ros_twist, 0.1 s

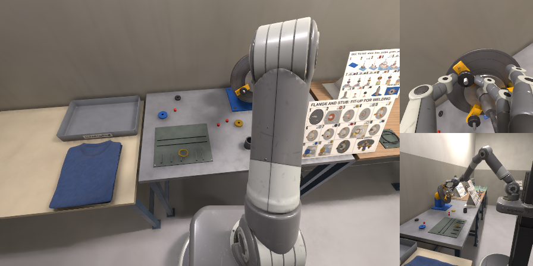R 822 -153 1172, 90 10 -42, -20 -77 -61, 34, tips 0 -31 175, 30 95 176, 0 27 177, -30 95 176. Base. Head 0 54. Camera 13 156 1694, 59 0 -81, 0 -100 0

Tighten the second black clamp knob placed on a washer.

twist: {linear: {x: 0.000, y: 0.000, z: 0.000}, angular: {x: -0.07, y: 0.00, z: 0.02}}
gripper: {position: 0.020}
thumb: {thumb_x: 0.000, thumb_y: -0.034, thumb_z: 0.009}
index: {index_x: 0.000, index_y: 0.000, index_z: 0.000}
middle: {middle_x: 0.000, middle_y: 0.040, middle_z: 0.010}
ring: {ring_x: 0.000, ring_y: 0.000, ring_z: 0.000}
cmd_vel: {linear: {x: 0.000, y: 0.000}, angular: {z: 0.00}}
head: {pan: 0.00, tilt: 0.00}
